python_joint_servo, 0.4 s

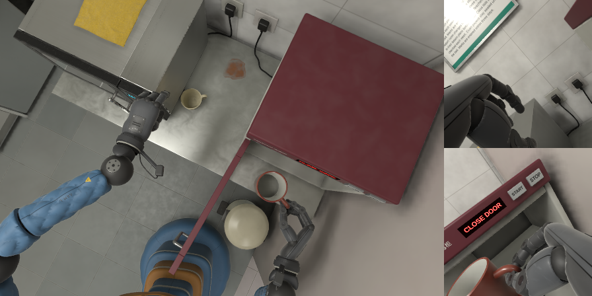R joints 20 14 13 136 8 -80 86, 536 -344 1166, 84 44 -31, 46 -89 -1, 0, tips 21 39 123, 24 50 120, 6 36 97, -12 37 101. L joints 111 10 -118 66 36 -36 88, 764 27 1177, 58 -9 -81, -79 18 -59, 20, tips 21 -18 124, 26 -75 125, 6 -35 96, -12 -36 101. Torso joints 404. Camera 587 -163 1896, 11 1 -99, 12 -99 0
right.servo_j([0.355, 0.244, 0.224, 2.374, 0.136, -1.389, 1.493])
right.gripper.move(0.000)
right.move_thumb(0.021, 0.039, 0.123)
right.move_index(0.024, 0.050, 0.120)
right.move_middle(0.006, 0.036, 0.097)
right.move_ring(-0.012, 0.037, 0.101)
left.servo_j([1.942, 0.177, -2.051, 1.152, 0.634, -0.632, 1.538])
left.gripper.move(0.020)
left.move_thumb(0.021, -0.018, 0.124)
left.move_index(0.026, -0.075, 0.125)
left.move_middle(0.006, -0.035, 0.096)
left.move_ring(-0.012, -0.036, 0.101)
torso.move(0.404)

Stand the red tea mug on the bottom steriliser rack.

right.servo_j([0.107, 0.217, 0.199, 2.284, 0.014, -1.069, 1.590])
right.move_thumb(0.023, 0.058, 0.115)
right.move_index(0.023, 0.037, 0.113)
right.move_middle(0.006, 0.036, 0.099)
right.move_ring(-0.012, 0.036, 0.102)
left.servo_j([1.940, 0.177, -2.051, 1.151, 0.631, -0.632, 1.540])
left.gripper.move(0.021)
left.move_thumb(0.021, -0.018, 0.123)
left.move_index(0.026, -0.075, 0.124)
left.move_middle(0.006, -0.036, 0.095)
torso.move(0.405)
